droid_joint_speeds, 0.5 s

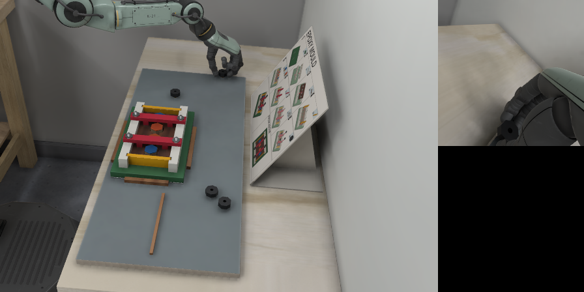R joints -23 35 52 -8 -50 13, 746 286 36, 0 0 -100, 97 23 0, 24, tips 19 33 149, 31 76 150, 8 77 150, -13 48 76. Torso joints 781. Base. Camera 681 -1146 892, 4 77 -64, 100 0 7

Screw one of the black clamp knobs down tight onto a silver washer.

[0.02, -0.08, 0.51, 0.05, -0.43, -0.08, 0.92, 0.001, 0.008, -0.001, -0.001, -0.005, -0.002, -0.001, -0.005, -0.001, 0.000, 0.002, -0.010, 0.000, 0.000, 0.000, 0.000]
